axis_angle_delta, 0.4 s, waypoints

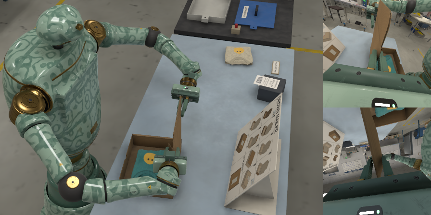R 516 -92 233, -21 93 -31, -98 -22 -1, 27. L 486 108 237, 6 -95 -31, -100 -6 0, 6. Base. Camera 829 -1092 1366, -25 71 -66, 95 32 -1

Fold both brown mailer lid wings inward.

right position: -0.2 -0.7 0.0; rotation: -0.05 0.03 -1.00 0.5; gripper: 3.9
left position: 0.0 -0.1 0.0; rotation: 0.58 -0.42 -0.69 0.1; gripper: 0.3
base: 0.0 0.0 0.0
